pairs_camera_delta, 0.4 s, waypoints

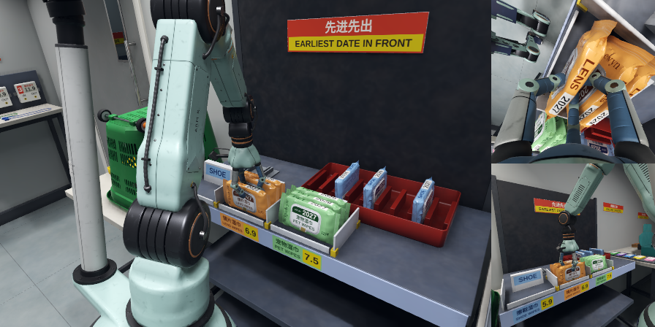R 5 81 965, 9 91 41, 64 -37 67, 24, tips 0 -21 147, 16 11 146, -17 11 146. Base. Camera 556, -8 -90 -43

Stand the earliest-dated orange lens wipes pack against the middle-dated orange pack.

position x=-2 y=+0 z=-3 rotation rx=+0.1 ry=+0.0 rz=+0.0 grip=+21 thumb thumb_x=+0 thumb_y=-10 thumb_z=-1 index index_x=+10 index_y=+4 index_z=+0 middle middle_x=-10 middle_y=+4 middle_z=+0 | base forward=+0 left=+0 turn_left=+0.0
